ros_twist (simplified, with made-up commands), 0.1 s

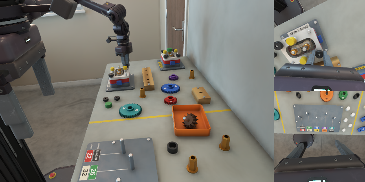R 340 -436 314, 0 0 -100, 0 -100 0, 110. L 524 291 85, 0 0 -100, 56 83 0, 26. Base. Camera 483 -712 470, 8 87 -49, 99 -14 -9

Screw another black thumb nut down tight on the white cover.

right_twist: {linear: {x: 0.000, y: 0.000, z: 0.000}, angular: {x: 0.00, y: 0.00, z: 0.00}}
right_gripper: {position: 0.110}
left_twist: {linear: {x: 0.000, y: 0.000, z: 0.000}, angular: {x: 0.00, y: 0.00, z: -2.26}}
left_gripper: {position: 0.017}
cmd_vel: {linear: {x: 0.000, y: 0.000}, angular: {z: 0.00}}
